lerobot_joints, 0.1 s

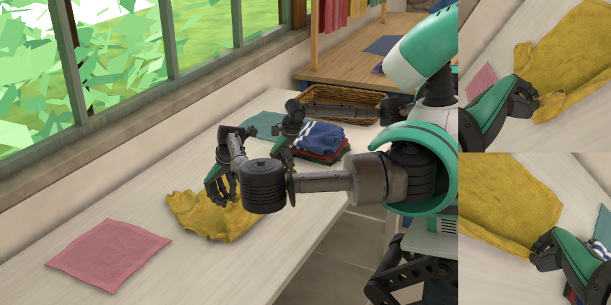R joints 60 39 -55 96 52 -93 50, 517 -164 48, -40 3 -92, 91 -10 -40, 0, tips 16 44 122, 19 60 126, 3 57 125, -12 52 122, -28 54 109. L joints 96 38 -94 89 76 -72 47, 556 123 93, -34 3 -94, -93 10 34, 0, tips 17 -46 121, 22 -60 126, 4 -56 125, -12 -53 122, -28 -55 109. Torso joints 237. Base. Camera -167 1159 880, 51 -73 -45, -84 -54 -7
{"right_j1.pos": 60.1, "right_j2.pos": 39.2, "right_j3.pos": -55.0, "right_j4.pos": 96.0, "right_j5.pos": 51.5, "right_j6.pos": -92.6, "right_j7.pos": 49.9, "right_grip.pos": 0, "right_thumb_x.pos": 16.2, "right_thumb_y.pos": 44.2, "right_thumb_z.pos": 121.9, "right_index_x.pos": 19.5, "right_index_y.pos": 59.7, "right_index_z.pos": 125.7, "right_middle_x.pos": 3.2, "right_middle_y.pos": 56.5, "right_middle_z.pos": 124.9, "right_ring_x.pos": -12.2, "right_ring_y.pos": 52.2, "right_ring_z.pos": 121.9, "right_little_x.pos": -27.8, "right_little_y.pos": 53.7, "right_little_z.pos": 109.3, "left_j1.pos": 95.7, "left_j2.pos": 37.8, "left_j3.pos": -94.1, "left_j4.pos": 88.5, "left_j5.pos": 76.2, "left_j6.pos": -72.5, "left_j7.pos": 47.2, "left_grip.pos": 0, "left_thumb_x.pos": 16.9, "left_thumb_y.pos": -46.3, "left_thumb_z.pos": 121.4, "left_index_x.pos": 22.4, "left_index_y.pos": -59.9, "left_index_z.pos": 125.5, "left_middle_x.pos": 3.6, "left_middle_y.pos": -56.3, "left_middle_z.pos": 124.9, "left_ring_x.pos": -12.5, "left_ring_y.pos": -52.9, "left_ring_z.pos": 121.7, "left_little_x.pos": -27.5, "left_little_y.pos": -54.5, "left_little_z.pos": 109.2, "t1.pos": 236.7, "forward.pos": 0.0, "left.pos": 0.0, "turn_left.pos": 0.0}

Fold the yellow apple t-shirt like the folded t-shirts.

{"right_j1.pos": 61.7, "right_j2.pos": 36.3, "right_j3.pos": -55.5, "right_j4.pos": 89.5, "right_j5.pos": 53.1, "right_j6.pos": -93.4, "right_j7.pos": 47.0, "right_grip.pos": 0, "right_thumb_x.pos": 18.8, "right_thumb_y.pos": 64.4, "right_thumb_z.pos": 111.4, "right_index_x.pos": 19.6, "right_index_y.pos": 42.7, "right_index_z.pos": 118.7, "right_middle_x.pos": 4.5, "right_middle_y.pos": 49.1, "right_middle_z.pos": 121.0, "right_ring_x.pos": -12.2, "right_ring_y.pos": 53.0, "right_ring_z.pos": 121.9, "right_little_x.pos": -27.8, "right_little_y.pos": 54.3, "right_little_z.pos": 109.3, "left_j1.pos": 94.5, "left_j2.pos": 32.1, "left_j3.pos": -94.3, "left_j4.pos": 77.5, "left_j5.pos": 79.4, "left_j6.pos": -72.1, "left_j7.pos": 41.4, "left_grip.pos": 0, "left_thumb_x.pos": 18.4, "left_thumb_y.pos": -66.1, "left_thumb_z.pos": 111.3, "left_index_x.pos": 20.5, "left_index_y.pos": -43.5, "left_index_z.pos": 118.7, "left_middle_x.pos": 4.7, "left_middle_y.pos": -50.3, "left_middle_z.pos": 122.3, "left_ring_x.pos": -12.5, "left_ring_y.pos": -52.8, "left_ring_z.pos": 121.7, "left_little_x.pos": -27.5, "left_little_y.pos": -54.5, "left_little_z.pos": 109.3, "t1.pos": 238.1, "forward.pos": 0.0, "left.pos": -0.1, "turn_left.pos": 0.0}
